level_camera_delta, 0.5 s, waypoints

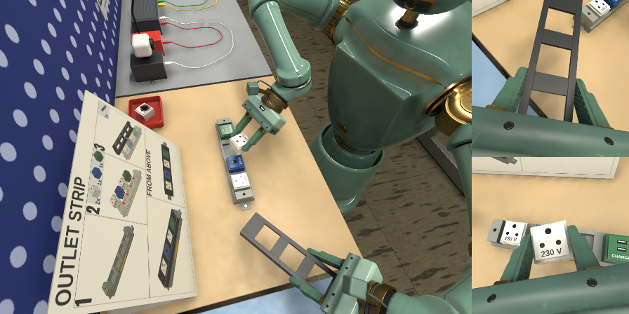R 20 509 384, -60 69 -39, -55 -1 83, 44. L 145 511 66, -57 67 47, 64 0 77, 57. Base. Camera 611, 1 84 54, 100 -1 0

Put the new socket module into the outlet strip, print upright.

R475510530501536501490 L500500500500501500490 B500500500
